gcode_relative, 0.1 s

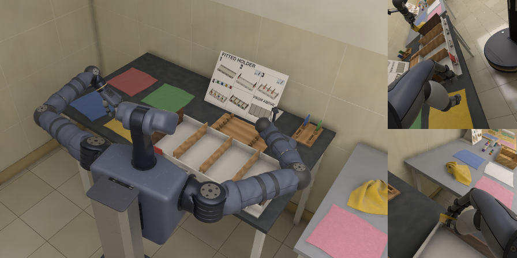R 651 -343 154, 38 1 -92, 6 -100 1, 1, tips 15 37 124, 23 52 125, 6 54 125, -10 42 56, -22 41 51. L 450 449 183, 0 0 -100, 2 100 0, 26, tips 15 -27 124, 23 -68 125, 6 -67 125, -10 -40 66, -21 -39 59. Base. Camera -632 -510 1336, 68 33 -66, 46 -89 2

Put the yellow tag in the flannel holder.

T1 G91 G1 X-10.0 Y19.4 Z1.9 A-0.1 B-0.1 C3.8 S0.0
